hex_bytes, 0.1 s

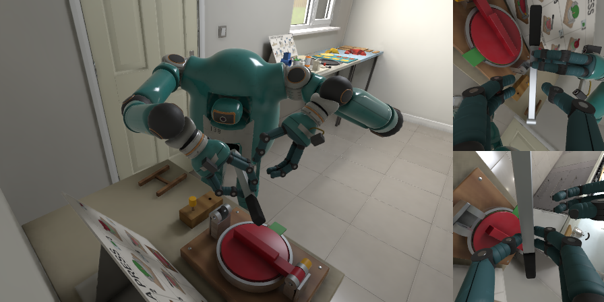R 58 379 472, 72 69 0, 69 -72 12, 13, tips 0 -16 144, 12 14 146, -12 14 146. L 110 347 526, -65 70 -28, -71 -69 -8, 43, tips 0 30 145, 12 -29 146, -12 -29 147. Base. Camera 579, 2 51 86, 100 -4 0

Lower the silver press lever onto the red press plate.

800800800800800800FF78008008008008008008008008007DE8298048177CB7C3A89800800800800800800800800800800800800
